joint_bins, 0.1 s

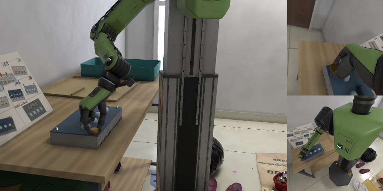R joints -27 42 109 -71 86, 314 -441 69, 0 0 -100, 47 -88 0, 11, tips 13 28 124, 16 64 125, 6 45 69, -10 42 62. Torso joints 843. Base. Camera 1254 -411 461, -95 14 -28, 14 99 2

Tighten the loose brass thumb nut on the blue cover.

128 128 128 128 128 34 127 122 129 127 134 129 128 128 128 128 128 128 128 128 128 128
